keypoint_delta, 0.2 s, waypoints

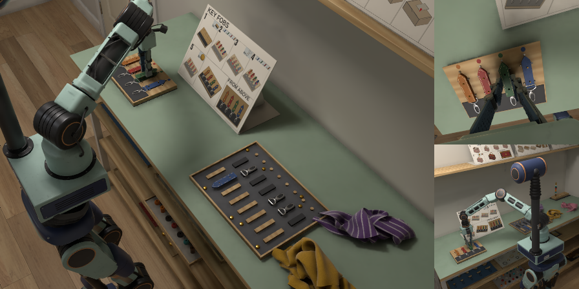R -276 1300 1649, -1 100 0, 56 0 -83, 23. Base. Camera 2211, 0 72 69, 100 0 0

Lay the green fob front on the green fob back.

R499508499505500494496500508
